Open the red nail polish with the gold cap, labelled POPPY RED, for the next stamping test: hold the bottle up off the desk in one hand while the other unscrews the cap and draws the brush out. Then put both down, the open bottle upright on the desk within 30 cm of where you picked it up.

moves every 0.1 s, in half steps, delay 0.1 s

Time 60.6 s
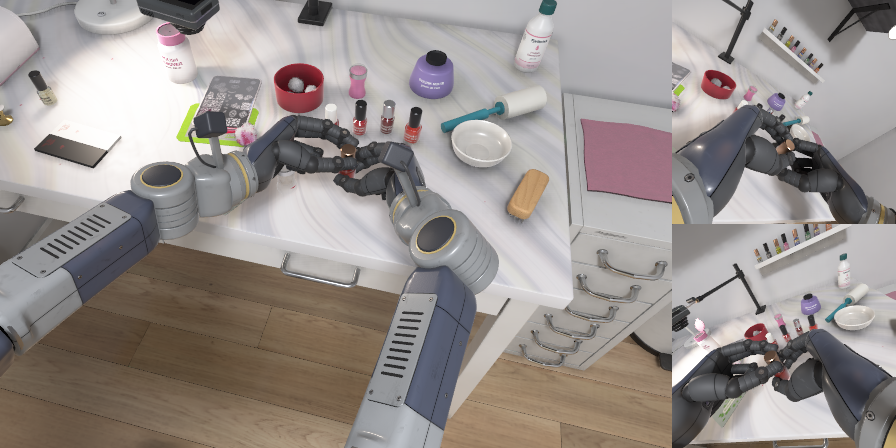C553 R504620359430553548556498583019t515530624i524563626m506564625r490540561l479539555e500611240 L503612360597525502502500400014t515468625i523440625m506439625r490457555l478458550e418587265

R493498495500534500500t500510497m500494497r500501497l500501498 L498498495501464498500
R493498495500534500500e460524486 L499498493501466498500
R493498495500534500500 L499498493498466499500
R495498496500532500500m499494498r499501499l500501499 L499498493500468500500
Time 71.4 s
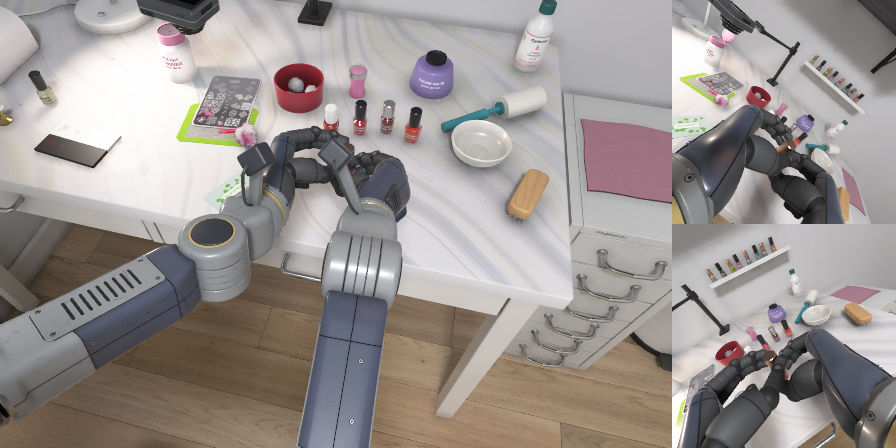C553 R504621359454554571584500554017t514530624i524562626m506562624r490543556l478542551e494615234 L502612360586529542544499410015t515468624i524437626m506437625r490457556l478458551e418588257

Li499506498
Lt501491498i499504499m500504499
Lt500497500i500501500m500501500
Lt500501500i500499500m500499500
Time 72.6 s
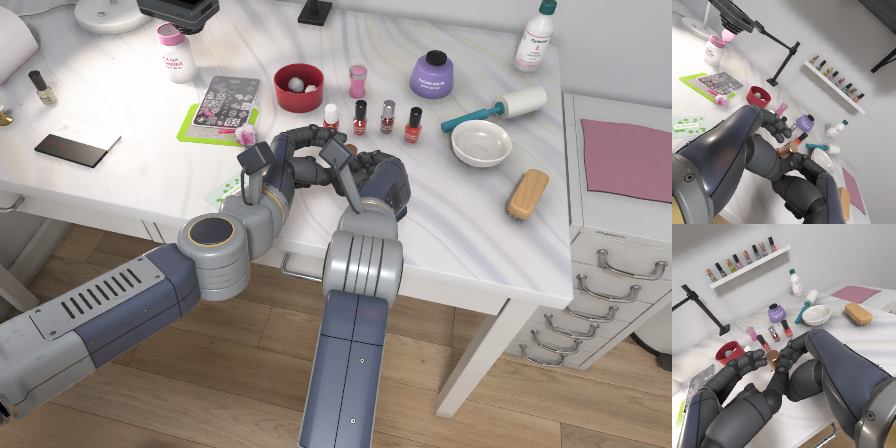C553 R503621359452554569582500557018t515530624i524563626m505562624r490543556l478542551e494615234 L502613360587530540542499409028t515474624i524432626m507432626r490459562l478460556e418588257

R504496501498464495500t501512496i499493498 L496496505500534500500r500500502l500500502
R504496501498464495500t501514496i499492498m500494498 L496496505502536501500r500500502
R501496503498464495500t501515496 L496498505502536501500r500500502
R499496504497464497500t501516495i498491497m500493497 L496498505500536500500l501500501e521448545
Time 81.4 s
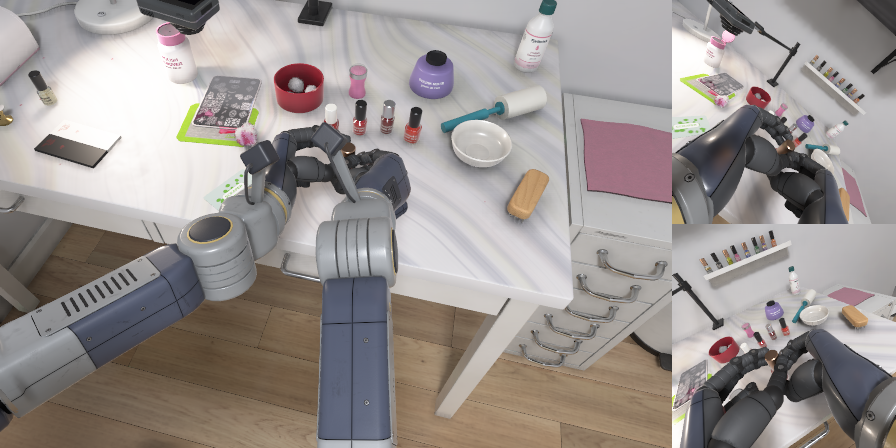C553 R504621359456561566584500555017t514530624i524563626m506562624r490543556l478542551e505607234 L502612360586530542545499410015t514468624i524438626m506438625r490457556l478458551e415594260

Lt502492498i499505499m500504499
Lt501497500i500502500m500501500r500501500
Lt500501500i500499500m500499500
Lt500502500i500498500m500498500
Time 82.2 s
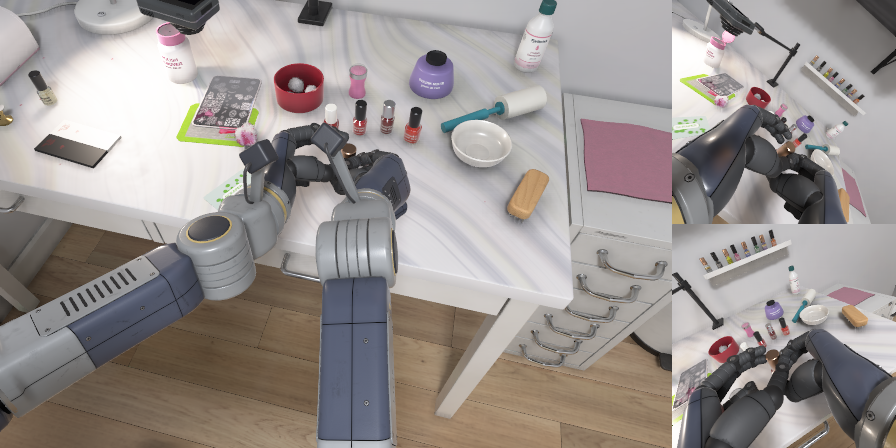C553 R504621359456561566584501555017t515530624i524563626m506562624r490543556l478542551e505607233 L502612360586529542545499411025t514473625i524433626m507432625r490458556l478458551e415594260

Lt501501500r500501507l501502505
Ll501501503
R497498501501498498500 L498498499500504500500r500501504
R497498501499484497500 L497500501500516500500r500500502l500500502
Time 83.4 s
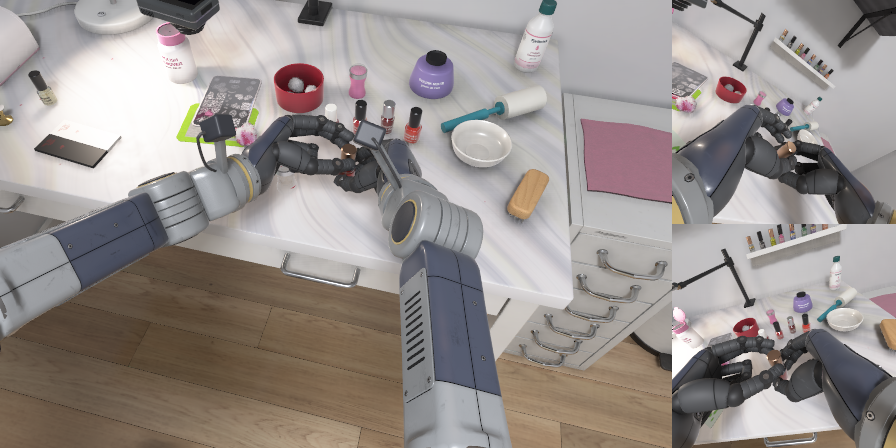C553 R504621360437565542555500584017t515530624i524563626m506562624r490543556l478542551e521586237 L502612360595529506506500400028t515475625i524432626m507432625r490460566l479460559e426567266

R497496503500462496500t502513496m500495498 L497500503499536502500
R497496501500464496500t502511497i499493498m500496499 L496500505499534502500
R497496501501476498500 L497500503498524499500
L498500499500510500500
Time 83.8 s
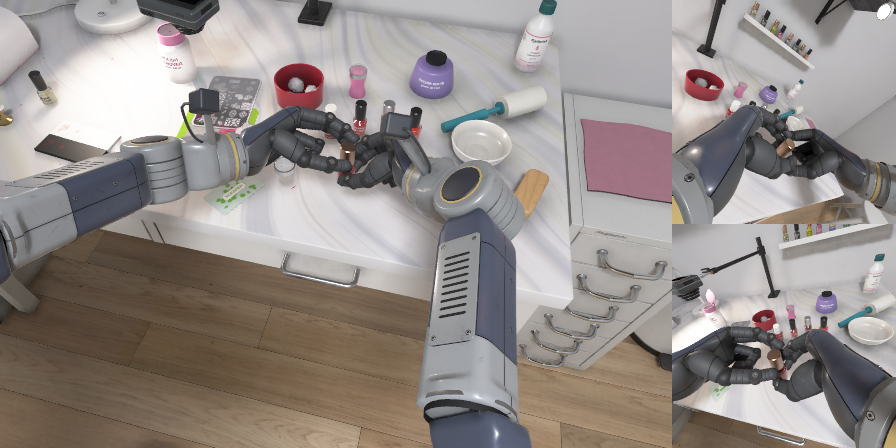C553 R504621360430567524531499595017t515530624i524563626m506562625r490543556l478542551e519588245 L502612361593530481480500402027t515475625i524432626m507433625r490460566l479460559e425563279

Rt502512497i499492498m500495498 Lm499499501
Rt502514496i499491497m500494497 L500500496
Rt502516495i499490497m500493497 Lt500499499i500501499m499500501
R494496500501500498500 L501502498497500503500
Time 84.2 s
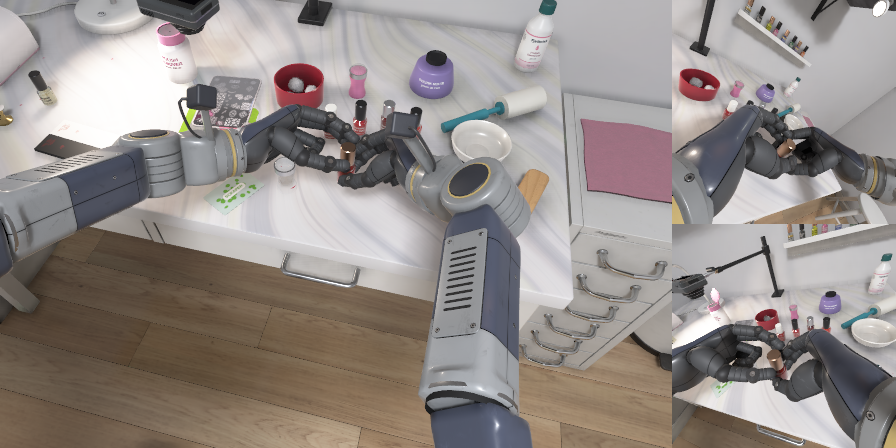C553 R504620360429567523529499596017t515530624i524562626m506562624r490543556l478542551e519588246 L502612360593530479478500402027t515475625i524432626m506433625r490460566l479460559e424563281

Ri499492498 L503502499495500507500t500497500i500504500m500501501
Ri499493498 L503500499496500505500t500496500i500504500m500504500
Li500505500
Lt500496500i500505500m500504501
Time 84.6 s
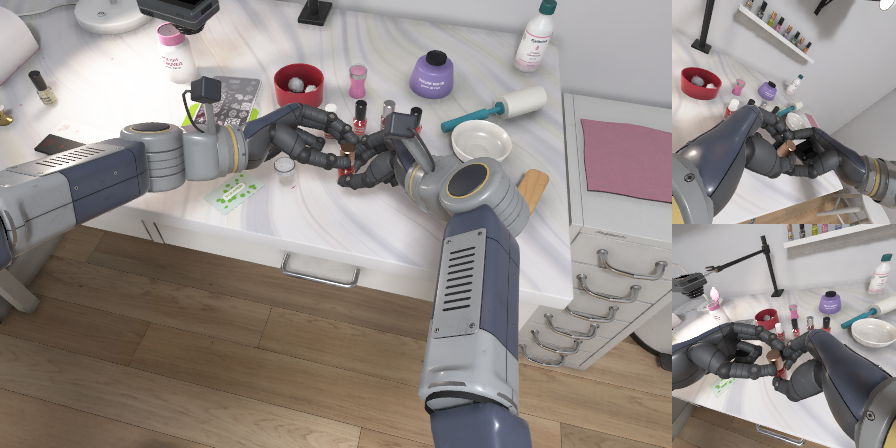C553 R504621360429567523529499596017t515530624i524563626m507562624r490543556l478542551e519588246 L502612361592533478478497402020t515471624i524436625m506437625r490460566l479460559e424562281

R496496500 Lt500501500i500505500
Li499500500m500504500
Ri498491497 Lt500497499i499502499m500501499
Lt501490498i499504499m500502499r500500499l500500499
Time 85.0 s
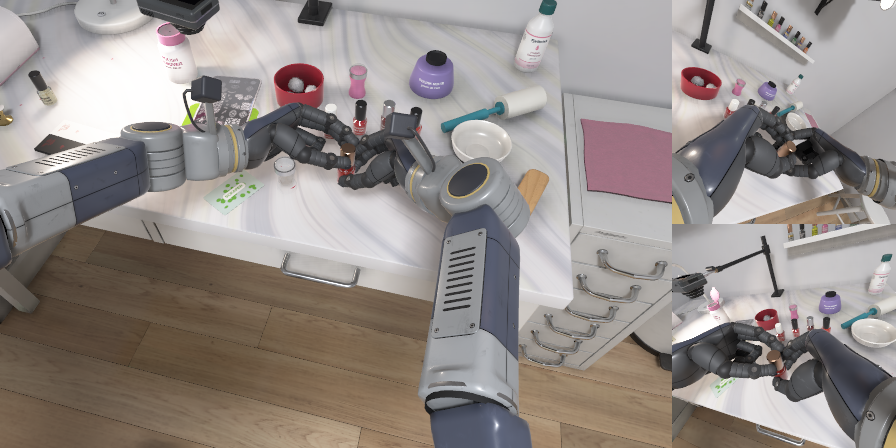C553 R504621360429567523529499596017t515530624i524562626m507562624r490543556l478542551e519588246 L502612361592533479478497402018t515472624i524439626m507439625r490460566l479460559e424562282

Lt501485497i499508498m499506498r500500497l500500497
Lt501484496i499509497m499508497
Lr500500497l501500498
R494496498500512500500 L500500496502488501500i499509497r500500497l501499498
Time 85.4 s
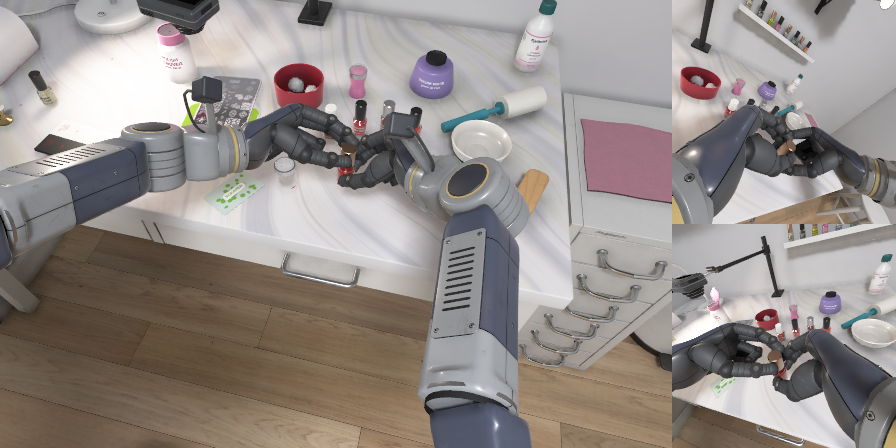C553 R504621360429567523529499596017t515530624i523562626m507562624r490543556l478542551e519588246 L502612361592533478478497402015t515469624i524440625m506440625r490460563l479460556e424562282

R496498494501528503500e504498467 L499498493503472499500l501499498
R497498492502536505500 L497498490503466499500r500500497l500500498
R497498492500536504500t503514496i499493498m499494498 L497498490503464499500l500500498
R496500494501536503500t503511497i500494498m499496498 L496498494501462496500r500499497l500500498
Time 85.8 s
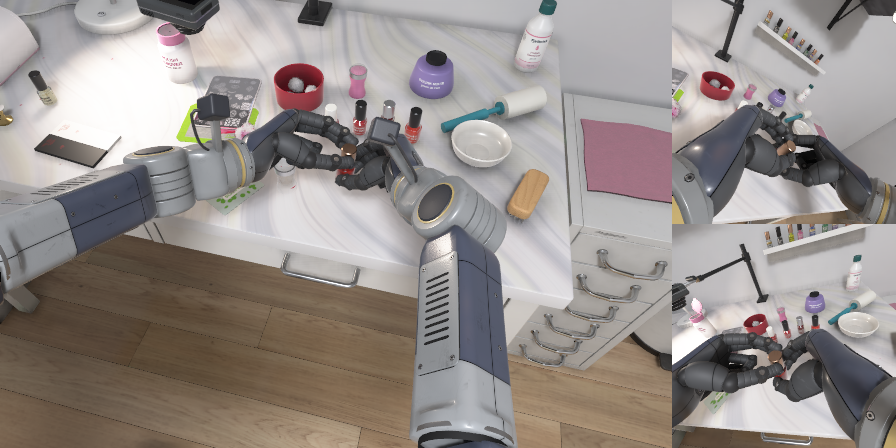C553 R504621360434565537549499587017t514530624i523562626m506562625r490543556l478542551e520588240 L502612360594533497497499400015t515470624i524440625m506440625r490460560l479460554e426562273

R496500494503536503500t501511498i499492498m500496499 L494498498501462496500
R495498496503532503500i499492498 L494498500501466498500t502484495r500499498l500499498
R493498495501526503500t501511497 L495496496501472498500
R495500496501522503500m500495498 L499496493501478498500t501485495m500505498r500499499
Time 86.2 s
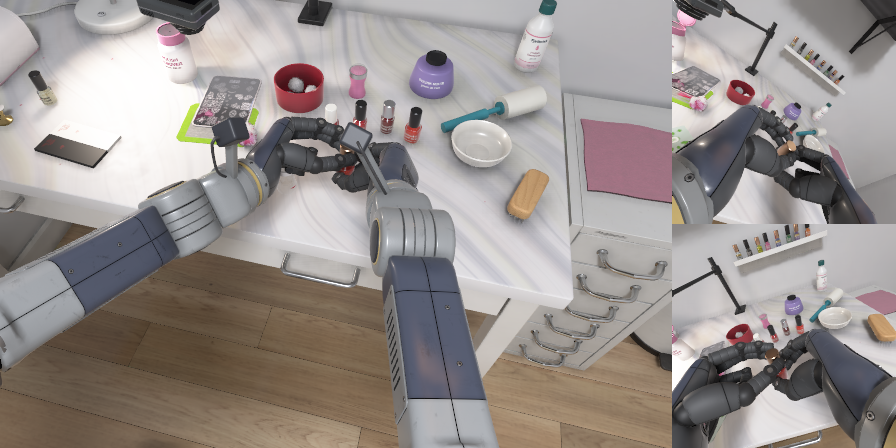C553 R504621360444563554569499573017t515531625i524564626m506562625r490543556l478542551e521585235 L502612361592531522523499403015t516470625i524441625m506440625r490459557l478459551e424574260

R495500496503526503500t501513496i498490497m500494498 L501498487499476497500t500487496i498507498m500504499
R495498496503532503500 L501498487500470496500t500485495m500505498r499499499
R498498495501526503500t501514495i498490496m499493497e452558500 L499496491503474497500t501487496m500505498r499499499
R499498497502512501500t502515495 L497494497t502486496i499508497m500506497
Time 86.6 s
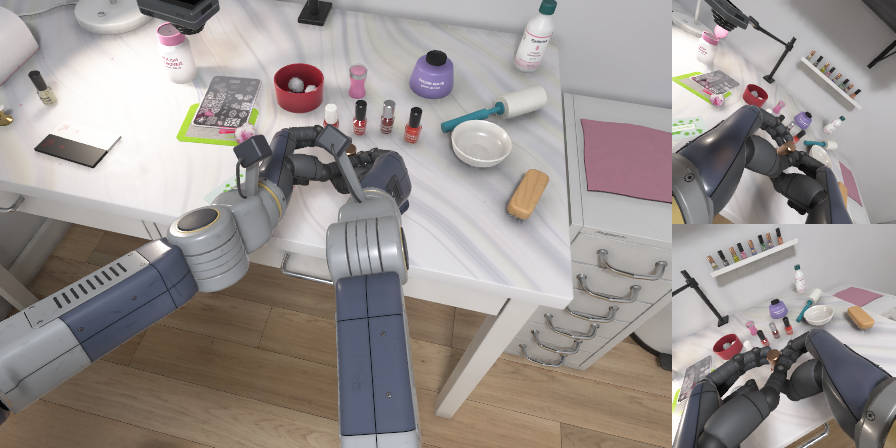C553 R503621359454560565582500557017t515531624i524563626m507562625r490543556l478542551e511600233 L502612360587530540542499409015t514469624i523440626m506439625r490458556l478459551e414594260

Rt502513496i499491497m500495498 Lt502487497i499507498m500506498
Rt502511497i499493498m500496499 Lt501489497i499506498m500505498r500499500
hold
hold
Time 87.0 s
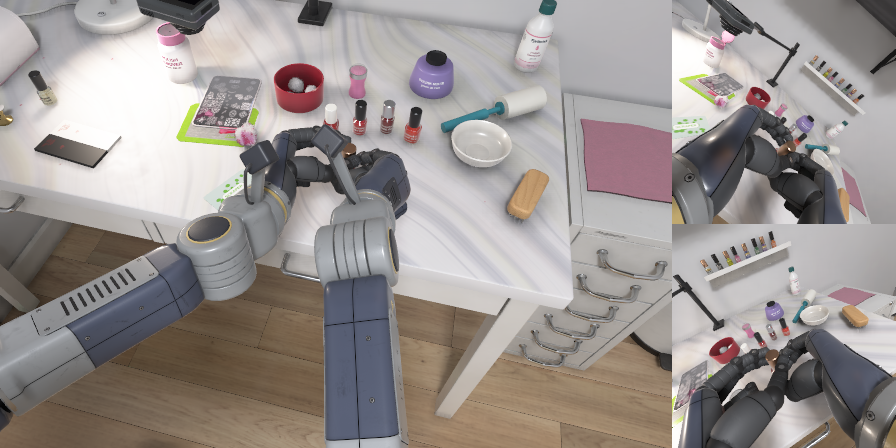C553 R504621359456560567584500555017t515530624i524563626m506562625r490543556l478542551e508603233 L502612360586529542544499410015t515470624i523440626m507440625r490457556l478459551e414595261

hold
L496496500
hold
hold
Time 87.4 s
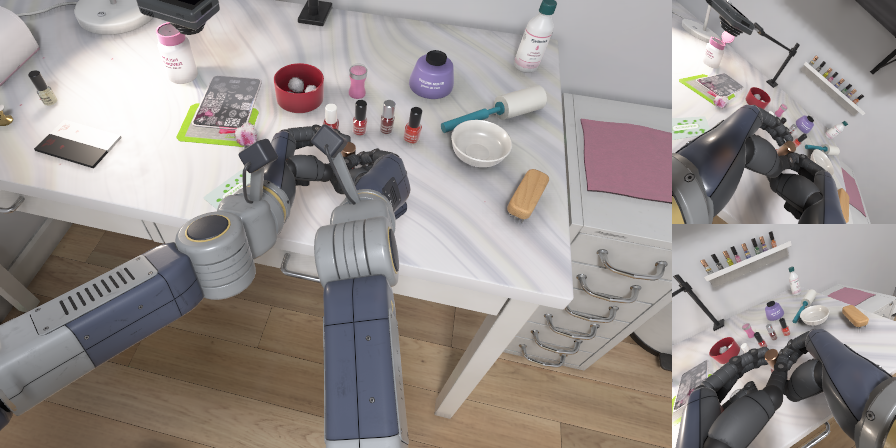C553 R504621359456560567584500555017t515530624i524563626m506561625r490543556l478542551e508603233 L502612360586529542544499410015t515470624i523441625m507440625r490457556l478459551e414595261

hold
hold
hold
hold
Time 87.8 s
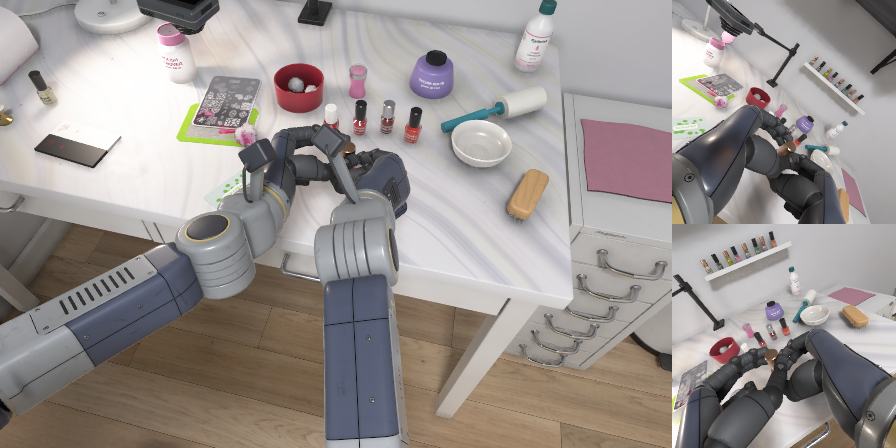C553 R504621359456560567584500555017t516530624i524563626m506561625r490543556l478542551e508603233 L502612360586529542544499410015t515470624i523441625m507440625r490457556l478459551e414595261

hold
hold
hold
Lt502488497m499504499
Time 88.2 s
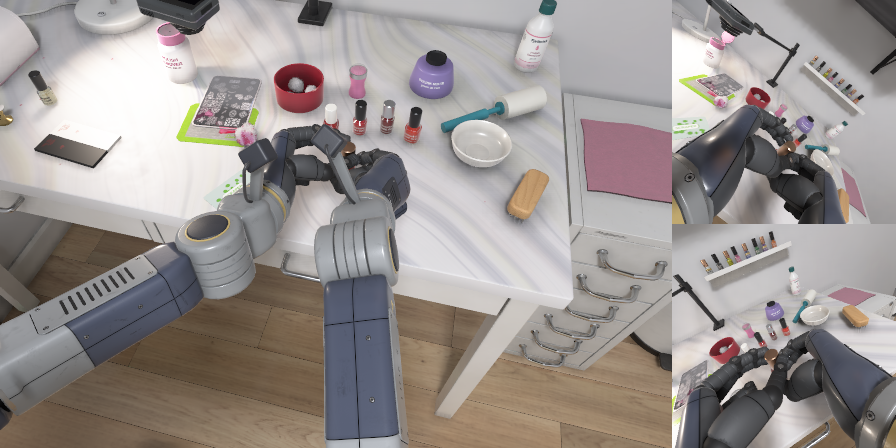C553 R504621359456560567584500555017t516530624i524563626m506561625r490543556l478542551e508603233 L502612360586529542544499410015t515470624i523441625m507440625r490457556l478459551e414595261

hold
hold
hold
hold
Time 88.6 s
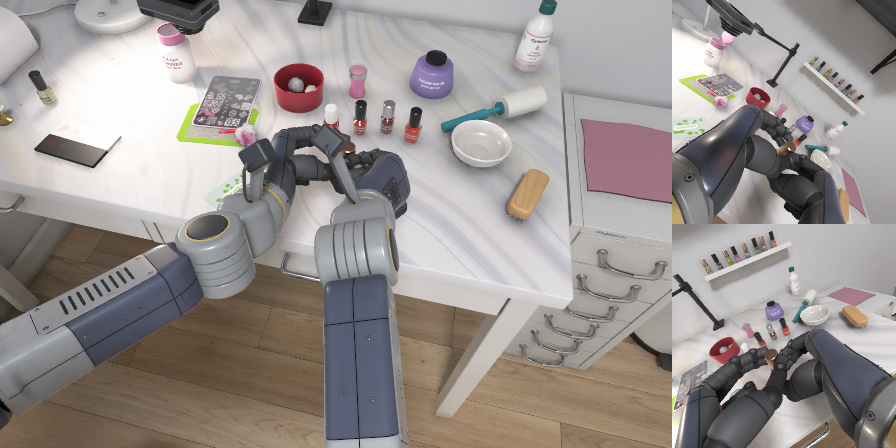C553 R504621359456560567584500555017t516530624i524563626m506561625r490543556l478542551e508603233 L502612360586529542544499410015t515470624i523440625m506440625r490457556l478459551e414595261

hold
hold
hold
hold
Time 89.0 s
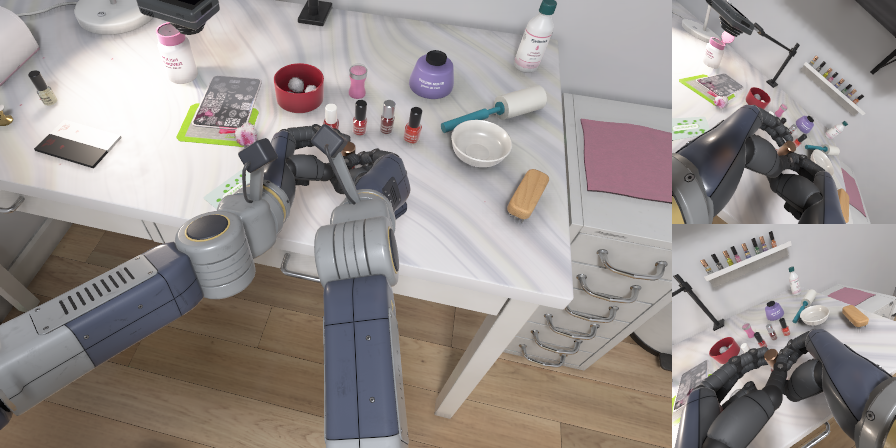C553 R504621359456560567584500555017t516530624i524563626m506561625r490543556l478542551e508603233 L502612360586529542544499410015t515470624i523440625m506440625r490457556l478459551e414595261

hold
hold
hold
hold
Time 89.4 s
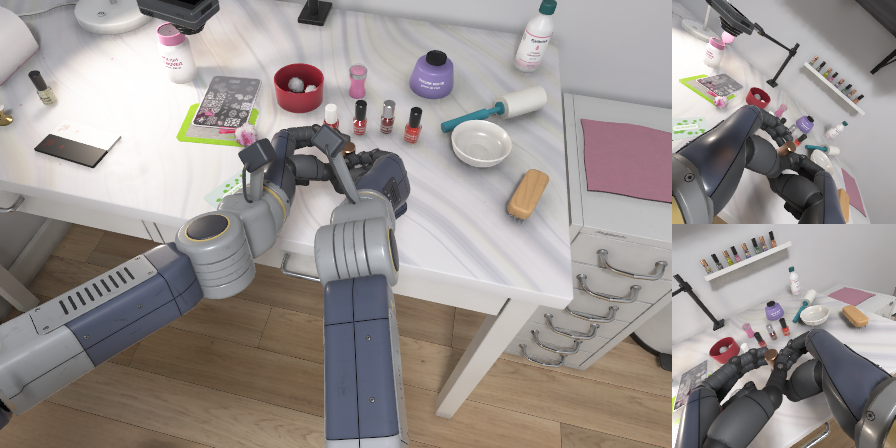C553 R504621359456560567584500555017t516530624i524563626m506561625r490543556l478542551e508603233 L502612360586529542544499410015t515470624i523440625m506440625r490457556l478459551e414595261

hold
hold
hold
hold
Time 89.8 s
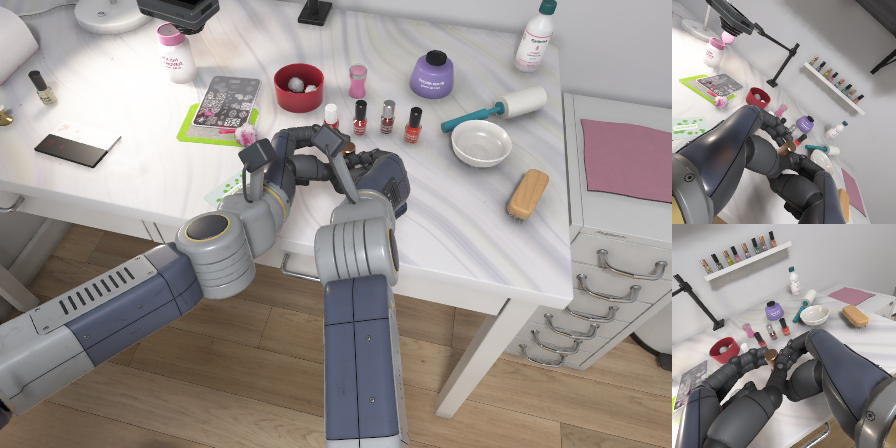C553 R504621359456560567584500555017t516530624i524563626m506561625r490543556l478542551e508603233 L502612360586529542544499410015t515470624i523440625m506440625r490457556l478459551e414595261

hold
hold
hold
hold
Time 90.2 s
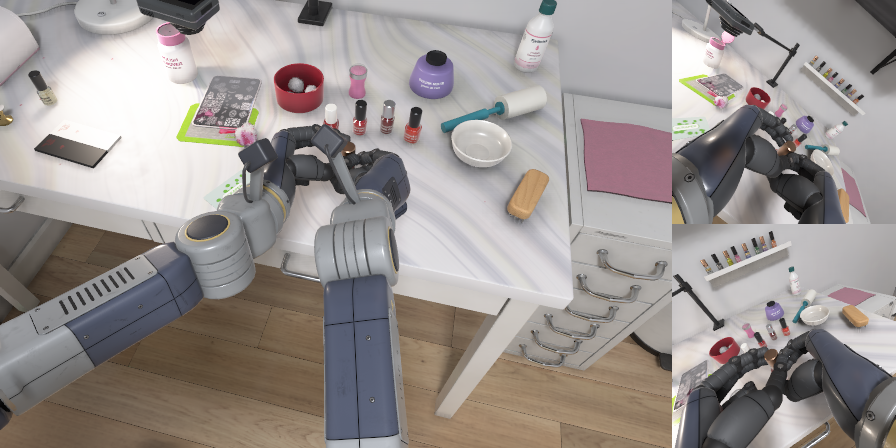C553 R504621359456560567584500555017t516530624i524563626m506561625r490543556l478542551e508603233 L502612360586529542544499410015t515470624i523440625m506440625r490457556l478459551e414595261

hold
hold
hold
L498494499
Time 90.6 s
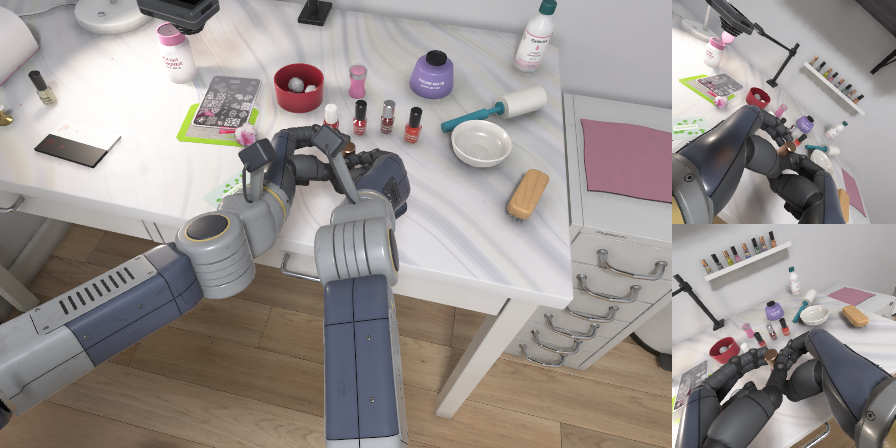C553 R504621359456560567584500555017t516530624i524563626m506561625r490543556l478542551e508603233 L502612360586529542544499410015t515470624i523440625m506440625r490457556l478459551e414595261

L498490499
L497484497
L497482497
L499480497
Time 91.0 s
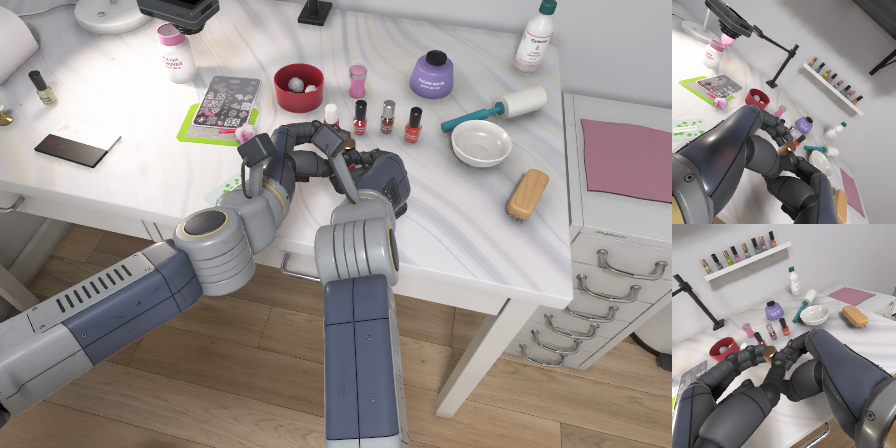C553 R504621359456560567584500555017t516530624i524563626m506562625r490543556l478542551e508603233 L502609360586529542544499410015t515470624i523440625m506440625r490457556l478459551e414594260

L498476499
L499472497
L497470497
L497470497t500488497
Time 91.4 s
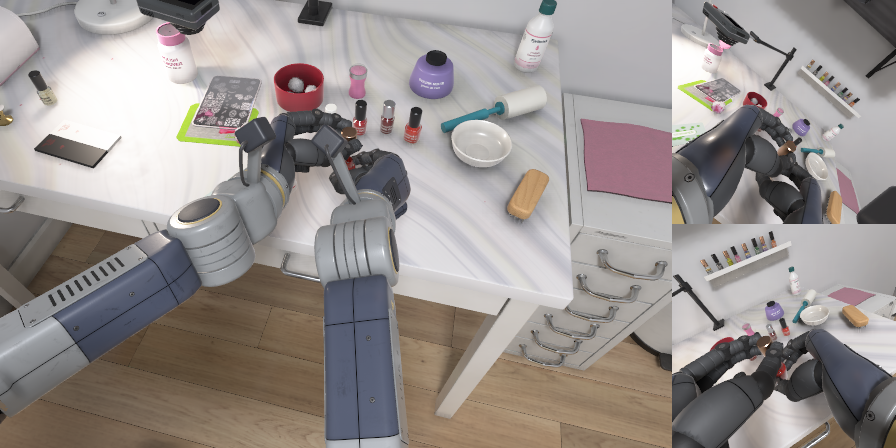C553 R504621359456560567584500555017t516530624i524563626m506562625r490543556l478542551e508603233 L502604360586529542544499410015t515470624i523440625m506440625r490457556l478459551e416591258

L497470497
L496472499
L498478499
L498486499
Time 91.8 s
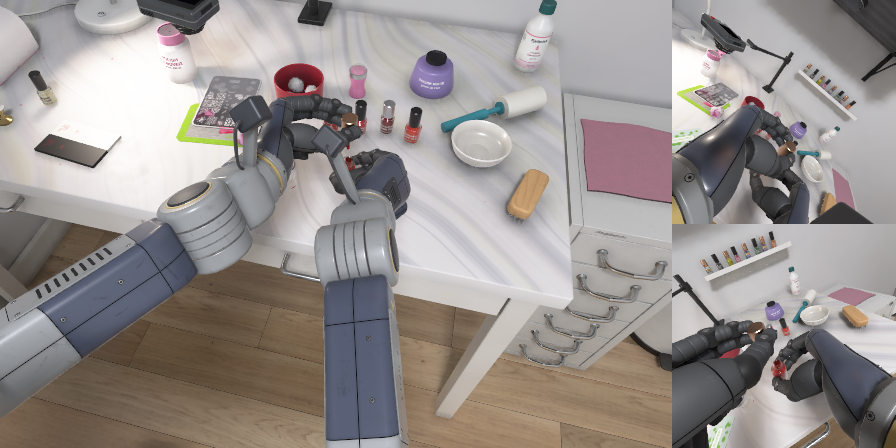C553 R504621359456560567584500555017t516530624i524563626m506562625r490543556l478542551e508603233 L502598360586529542544499410015t514470624i523440625m506440626r490457556l478459551e418587256

hold
hold
hold
hold
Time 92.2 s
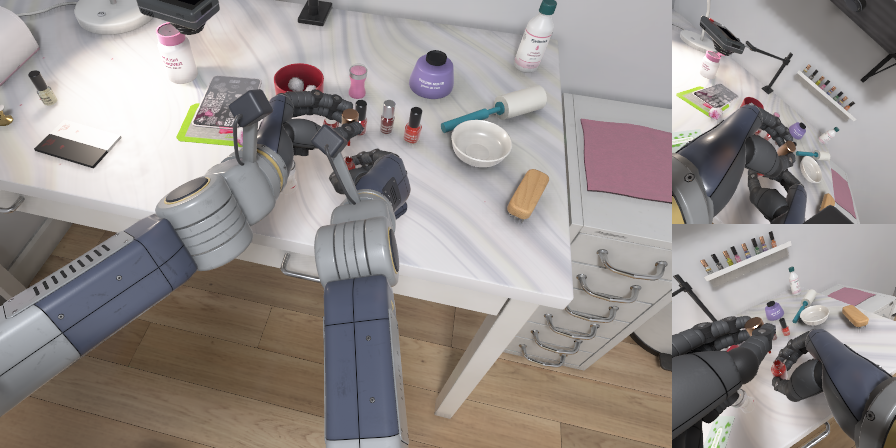C553 R504621359456560567584500555017t516530624i524563626m506562625r490543556l478542551e508603233 L502598360586529542544499410015t514470624i523440625m506440626r490457556l478459551e419586256

hold
hold
hold
hold
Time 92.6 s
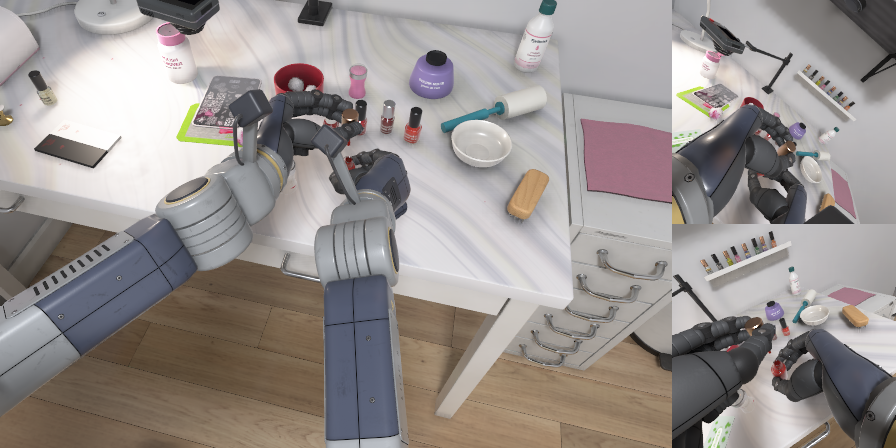C553 R504621359456560567584500555017t516530624i524563626m506562625r490543556l478542551e508603233 L502598360586529542544499410015t514470624i523440625m506440626r490457556l478459551e419586256

hold
hold
hold
hold
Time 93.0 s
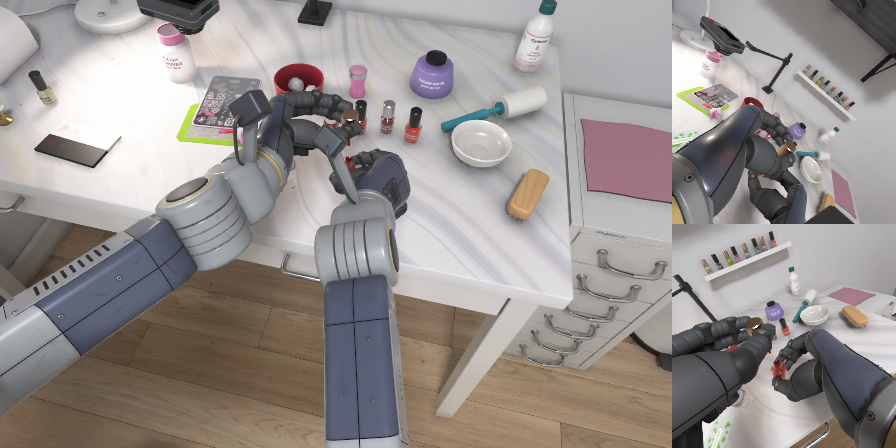C553 R504621359456560567584500555017t516530624i524563626m506562625r490543556l478542551e508603233 L502598360586529542544499410015t514470624i523440625m506440626r490457556l478459551e419586256

hold
Lt502488497
hold
hold
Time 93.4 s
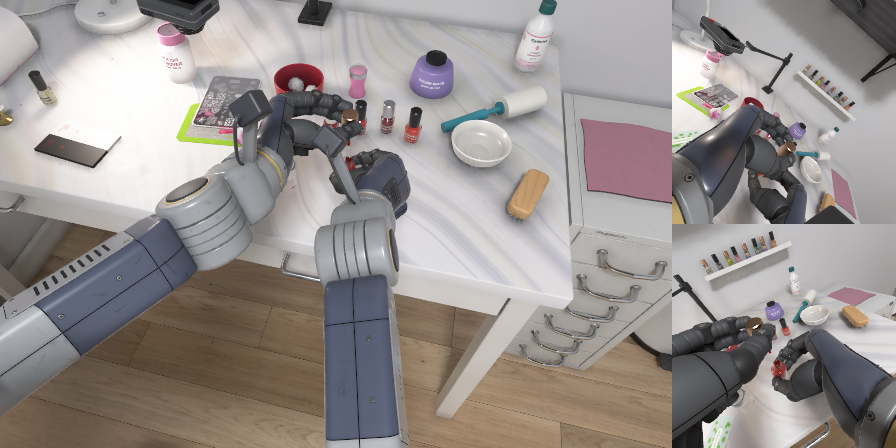C553 R504621359456560567584500555017t516530624i524563626m506562625r490543556l478542551e508603233 L502598360586529542544499410015t514470624i523440625m506440626r490457556l478459551e419586256

R508500497499498497500 L496498499506510511500
R517502494497496497500 L496500499513520522500
R526502493497494497500 L498504499514524525500
R533502494496492494500 L497508501514524525500
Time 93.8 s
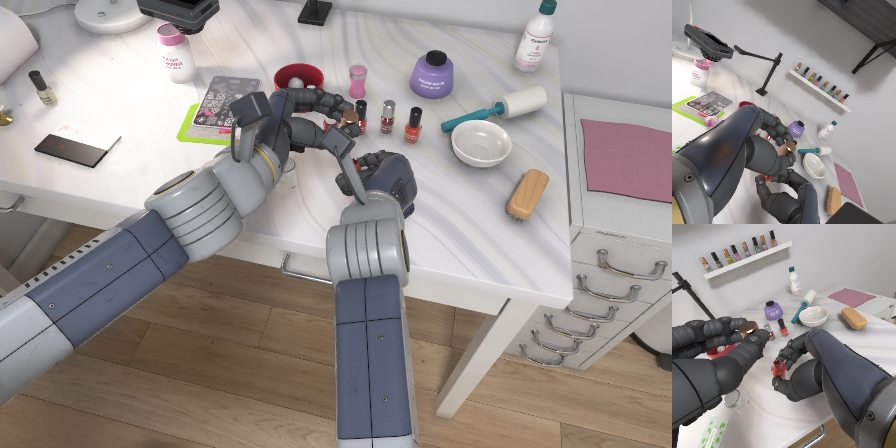C553 R506621359456562565582500557017t516530624i524563626m506562625r490543556l478542551e510601232 L502598360586537536535509407015t515470624i523440625m506440626r490457556l478459551e420584254

R533502494496492494500e538450496 L495510502514522525500t502487497m500505498
R533504492498492495500 L494514500514522525500t502485495i499508497m500506497e531386525
R535504493496490494500 L495520496514524525500t502483495m500507497e519404540
R535504493496490494500 L498526495513524527500t502486496m500506498e509432547
